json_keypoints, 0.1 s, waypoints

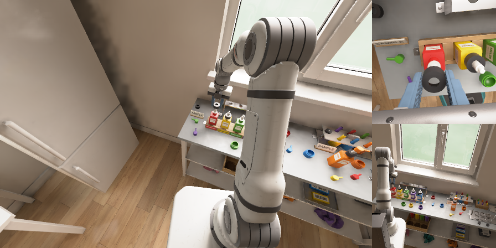R 597 60 180, -1 0 -100, -26 -97 1, 33. Base. Camera -1 159 750, 61 7 -79, 12 -99 0
{"arm": {"points": [597.3, 60.8, 299.9, 603.3, 85.8, 179.7, 589.8, 34.9, 180.0]}, "base": [0.0, 0.0, 0.000]}

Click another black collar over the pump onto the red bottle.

{"arm": {"points": [596.2, 60.5, 274.2, 597.8, 70.1, 154.2, 592.8, 50.8, 154.2]}, "base": [-0.5, 0.0, 0.000]}
